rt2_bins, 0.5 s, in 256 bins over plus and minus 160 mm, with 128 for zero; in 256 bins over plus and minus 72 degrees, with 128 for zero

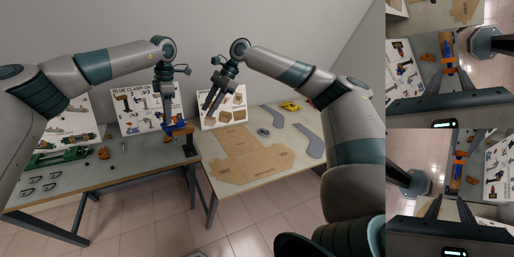R 604 -241 1165, -1 44 -90, 100 1 0, 46. L 622 -62 1156, -1 7 -100, -100 -1 1, 46. Base. Camera 138 -28 1485, 73 -23 -64, -30 -96 0

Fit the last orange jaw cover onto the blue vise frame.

0 128 128 128 128 128 128 163 128 128 124 128 128 128 170 128 128 128
